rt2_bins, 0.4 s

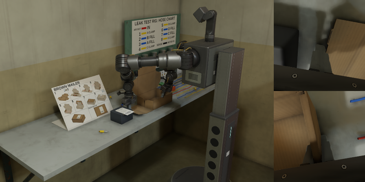R 487 -105 824, 38 0 -93, 1 -100 1, 9. L 481 315 820, 0 -2 -100, 0 -100 2, 0. Base. Camera -912 1780 1721, 63 -70 -34, -74 -67 1

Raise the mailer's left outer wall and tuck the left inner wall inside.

0 128 128 128 128 128 128 235 128 114 144 114 128 129 255 128 128 128
